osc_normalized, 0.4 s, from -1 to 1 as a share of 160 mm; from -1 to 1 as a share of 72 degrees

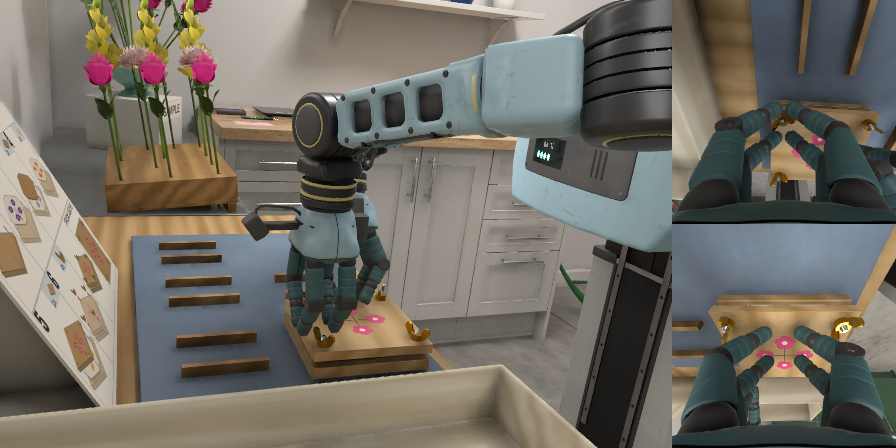R 394 -57 68, 1 34 -94, -100 2 0, 22, tips 18 -20 131, 19 18 131, -19 19 131, -19 -19 131. L 467 39 82, 0 0 -100, 3 -100 0, 3, tips 19 9 131, 19 -9 131, -19 -9 131, -19 9 131. Base. Camera 674 623 376, -34 -90 -28, -94 33 9

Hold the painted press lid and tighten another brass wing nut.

[0.000, 0.000, 0.000, 0.000, 0.000, 0.000, 0.53, 0.000, 0.000, 0.000, 0.000, 0.009, -0.002, 0.000, 0.000, 0.000, 0.000, 0.000, 0.000, -0.064, 0.006, -0.032, 0.000, 0.000, 0.000, 0.95, 0.000, 0.000, 0.000, 0.000, 0.000, 0.000, 0.000, 0.000, 0.000, 0.000, 0.000, 0.000, 0.000, 0.000, 0.000]
